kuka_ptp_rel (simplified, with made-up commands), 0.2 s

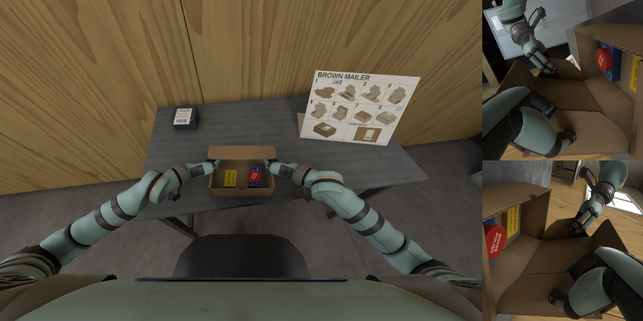R joints 6 40 -29 128 44 -35 -51, 415 -105 953, 85 14 -50, -4 98 20, 0, tips 13 34 102, 16 44 104, 4 46 104. L joints 11 47 -37 128 -163 30 129, 415 103 953, 85 -14 -50, 5 98 -20, 0, tips 13 -35 102, 16 -46 104, 4 -47 103. Torso joints 307. Base. Head 0 53. Camera 98 1 1424, 55 0 -83, 0 -100 0

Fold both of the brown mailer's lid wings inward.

R: PTP_REL {A1 -3.97, A2 0.14, A3 -2.15, A4 -2.00, A5 -6.43, A6 12.08, A7 -9.52}
R: SET_thumb({thumb_x 0.0, thumb_y 0.9, thumb_z -0.2})
L: PTP_REL {A1 -6.75, A2 -4.10, A3 1.84, A4 -1.99, A5 1.37, A6 -8.40, A7 -9.82}
L: SET_thumb({thumb_x -0.2, thumb_y -1.0, thumb_z -0.3})
